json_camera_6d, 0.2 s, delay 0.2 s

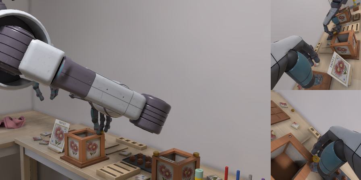R -167 191 1695, 1 98 20, 45 -18 88, 25, tips 21 35 153, 33 80 154, 8 82 154. L -469 35 1859, 16 97 17, -98 14 10, 36, tips 22 -30 153, 34 -86 155, 9 -86 154. Base. Camera 652, 2 -98 -18
{"right": {"position": [-0.167, 0.191, 1.695], "rotation": [-0.894, -0.083, 0.441, 0.449, -0.177, 0.876], "gripper": 0.025, "thumb": [0.021, 0.035, 0.153], "index": [0.033, 0.080, 0.154], "middle": [0.008, 0.082, 0.154]}, "left": {"position": [-0.469, 0.035, 1.859], "rotation": [-0.075, 0.184, -0.980, -0.985, 0.141, 0.102], "gripper": 0.036, "thumb": [0.022, -0.030, 0.153], "index": [0.034, -0.086, 0.155], "middle": [0.009, -0.086, 0.154]}, "base": [0.000, 0.000, 0.000]}

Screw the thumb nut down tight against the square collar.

{"right": {"position": [-0.165, 0.191, 1.694], "rotation": [-0.968, 0.030, -0.248, -0.249, -0.203, 0.947], "gripper": 0.028, "thumb": [0.021, 0.034, 0.153], "index": [0.033, 0.081, 0.154], "middle": [0.009, 0.082, 0.154]}, "left": {"position": [-0.469, 0.035, 1.859], "rotation": [-0.075, 0.184, -0.980, -0.985, 0.139, 0.102], "gripper": 0.036, "thumb": [0.022, -0.030, 0.153], "index": [0.034, -0.086, 0.155], "middle": [0.009, -0.086, 0.154]}, "base": [0.000, 0.000, 0.000]}
